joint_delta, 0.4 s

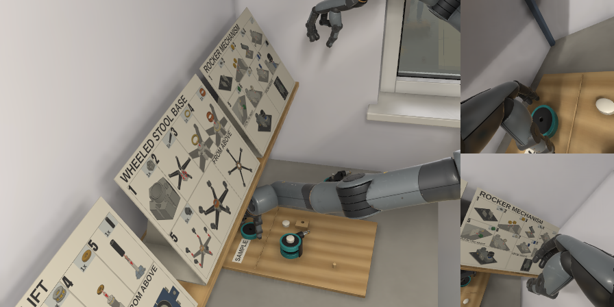R joints 103 51 -52 84 -113 99 -118, 584 -32 1379, 15 6 -99, 97 -20 14, 31, tips 17 23 123, 26 71 125, 6 70 124, -13 40 66. L joints 63 31 -90 47 89 -21 4, 735 181 802, 1 0 -100, -90 45 0, 86, tips 17 3 124, 28 -97 126, 6 -100 124, -13 -40 66. Torso joints 726. Base. Camera 73 1160 1956, 47 -66 -59, -85 -52 -10

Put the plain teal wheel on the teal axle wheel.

R500499500499500500500501t500500500i500500500m500500500r500500500 L483460529434534495429487t500493500i499506499m500508500r500500499 B500500500
